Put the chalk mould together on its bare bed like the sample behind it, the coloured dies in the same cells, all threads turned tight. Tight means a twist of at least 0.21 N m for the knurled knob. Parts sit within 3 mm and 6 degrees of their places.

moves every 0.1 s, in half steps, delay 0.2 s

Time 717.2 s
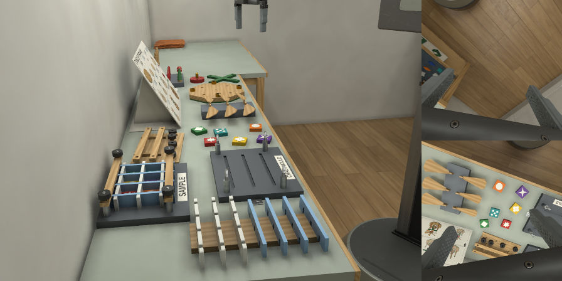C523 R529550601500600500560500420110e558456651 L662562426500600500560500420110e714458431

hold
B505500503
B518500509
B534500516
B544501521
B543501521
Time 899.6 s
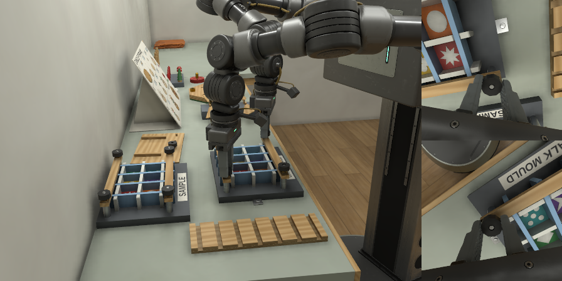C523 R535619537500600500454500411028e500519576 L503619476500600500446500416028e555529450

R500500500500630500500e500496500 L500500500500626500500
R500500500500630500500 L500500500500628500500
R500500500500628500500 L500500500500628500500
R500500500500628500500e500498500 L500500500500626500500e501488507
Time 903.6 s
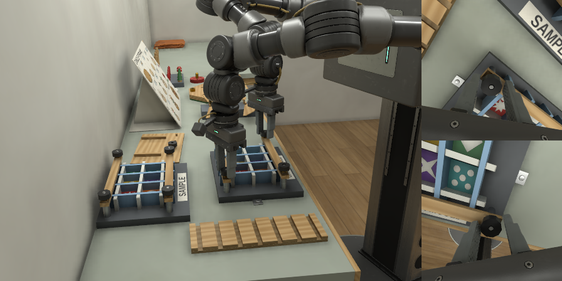C523 R535620537500600500426500568036e500519576 L503619476500600500431500572036e555530450

R500498500500376500500 L500498500500376500500e500498500
R500500500500376500500 L500500500500376500500e499502502
R500500500500376500500 L500500500500376500500e499502502
R500500500498376499500 L500500500500376500500e501500498
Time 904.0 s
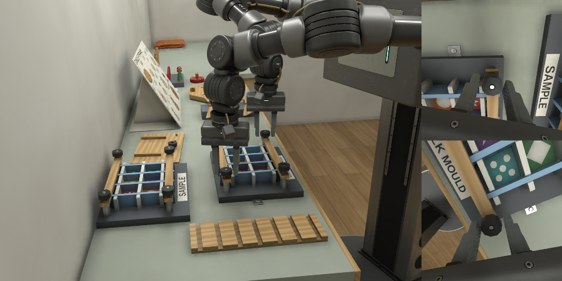C523 R535620537500600500401500489036e500519576 L503619476500600500400500495036e555530450

R500500500498374499500 L500500500500376500500e500500500
R500500500500376500500 L500500500500376500500e500500500
R500500500500376500500 L500500500500374500500e500500500
R501500498500378500500 L500498500500378500500e501500498
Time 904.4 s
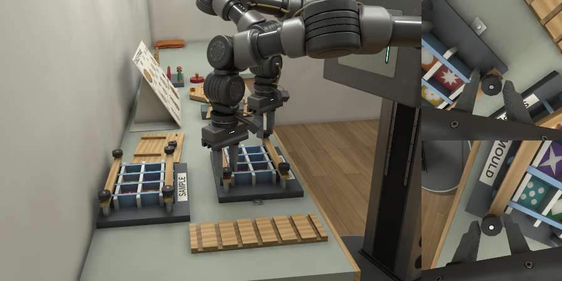C523 R535620537500600500444500417036e500519577 L503619476500600500438500421036e555530449

R500500500500376500500 L500500500500378500500e501500498
R502500501500378500500 L502500501500380500500
R500498500500406500500 L502500501500406500500
R500500500500440500481 L500500500502440501481e501510494
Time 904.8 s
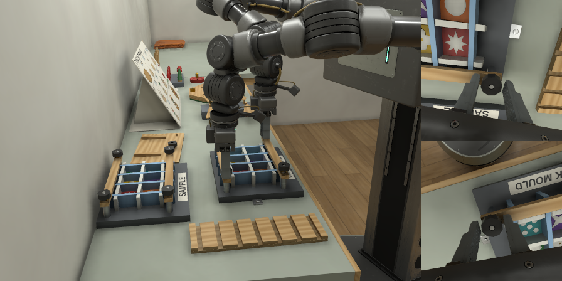C523 R535620537500600500524500403036e500519576 L503619476500600500517500401036e555530449

R500500500500472500500 L500500500502472501500
hold
hold
hold
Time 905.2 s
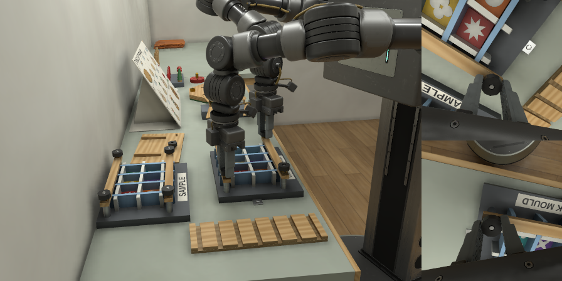C523 R535620537500600500550500413027e500519577 L503619476500600500544500410027e555532449

hold
R499500502500548500500 L500500500500548500500
R499500502500596500500e503498499 L500500500500594500500
R499500502500622500500 L500500500500620500500
R499500502500624500500 L500500500500622500500e500468513
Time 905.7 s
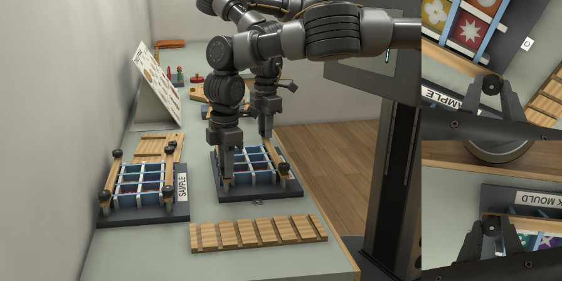C523 R535620537500600500522500402027e500519577 L503619476500600500515500401027e555530449

R499500502500626500500 L500500500500624500500
R499500502500620500500 L500500500500618500500
R499500502500594500500 L500500500500592500500
R499500502500564500500e500496500 L500500500500562500500
